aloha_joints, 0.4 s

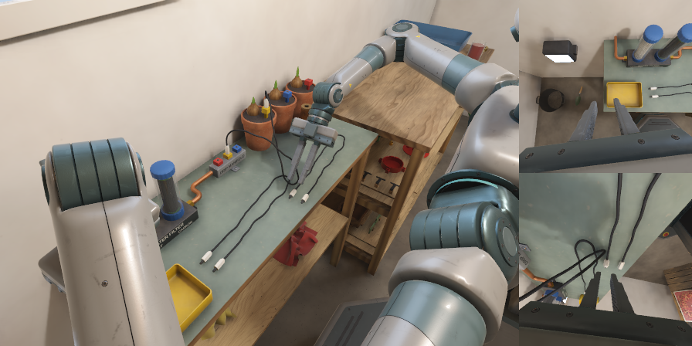R joints 93 40 -106 122 -78 36 -25, 478 5 60, -8 68 -73, -99 -12 0, 23. L joints 136 90 -106 116 -87 102 -147, 453 565 249, 31 4 -95, 14 -99 0, 39. Torso joints 654. Base. Camera 123 639 691, 47 -60 -65, -79 -61 0
[2.380, 1.576, -1.846, 2.018, -1.516, 1.787, -2.565, 0.31, 1.626, 0.697, -1.849, 2.124, -1.364, 0.631, -0.437, 0.18, 0.654, 0.000, 0.000, 0.000]

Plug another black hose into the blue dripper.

[2.380, 1.576, -1.845, 2.019, -1.516, 1.787, -2.565, 0.31, 1.551, 0.673, -1.877, 2.090, -1.430, 0.595, -0.457, 0.18, 0.654, 0.000, 0.000, 0.000]
